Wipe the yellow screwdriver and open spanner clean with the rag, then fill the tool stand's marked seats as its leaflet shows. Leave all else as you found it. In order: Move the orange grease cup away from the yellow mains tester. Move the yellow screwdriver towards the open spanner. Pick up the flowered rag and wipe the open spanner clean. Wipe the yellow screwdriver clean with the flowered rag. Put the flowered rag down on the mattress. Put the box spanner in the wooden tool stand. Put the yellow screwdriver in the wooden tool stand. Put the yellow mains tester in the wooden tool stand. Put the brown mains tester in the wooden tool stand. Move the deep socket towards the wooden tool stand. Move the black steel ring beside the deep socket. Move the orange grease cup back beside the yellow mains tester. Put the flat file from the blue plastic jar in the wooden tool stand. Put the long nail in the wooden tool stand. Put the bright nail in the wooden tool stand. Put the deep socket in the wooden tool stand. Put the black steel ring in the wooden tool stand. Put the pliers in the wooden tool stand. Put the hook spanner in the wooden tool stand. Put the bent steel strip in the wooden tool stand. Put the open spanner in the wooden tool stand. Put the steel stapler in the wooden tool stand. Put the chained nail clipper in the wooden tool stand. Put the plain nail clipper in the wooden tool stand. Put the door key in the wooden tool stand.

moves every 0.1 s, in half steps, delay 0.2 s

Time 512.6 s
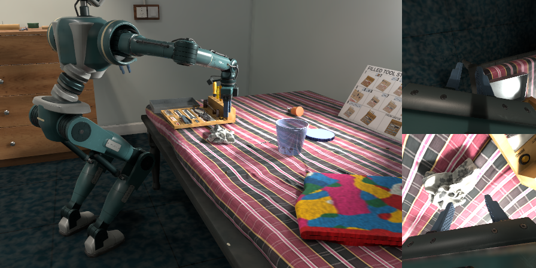C520 R527626643500600500522500598064e483550586 L388608797523594526597479492028e301562775

B500499500
B499497499
B497493498
B495489497
B494485496
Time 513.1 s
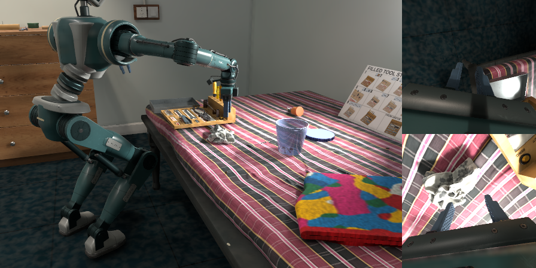C520 R527626642500600500522500598064e483550584 L389608796523594526597479491028e302562774

B493482495
B491479494
B490476493
B489474492
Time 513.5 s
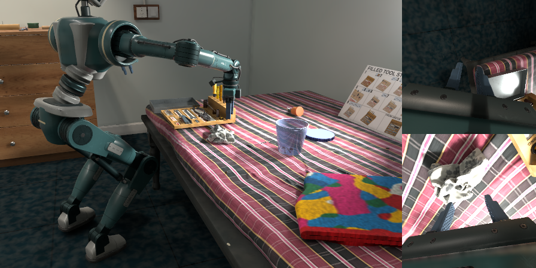C520 R530626635500600500523500597064e485550578 L393608790523594525597479490028e305562769

B488471492
B486469491
B485467490
B485465490
